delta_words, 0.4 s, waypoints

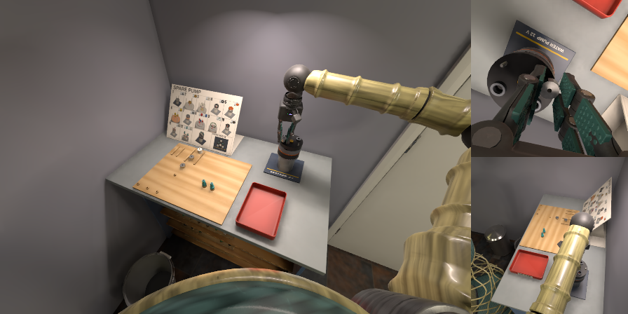R 203 445 605, 0 100 -1, -98 0 22, 22. Base. Head -13 43. Camera 1522, 0 68 73, 100 0 0

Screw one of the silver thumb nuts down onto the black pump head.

R right 1 cw 48 close 9 B500500500
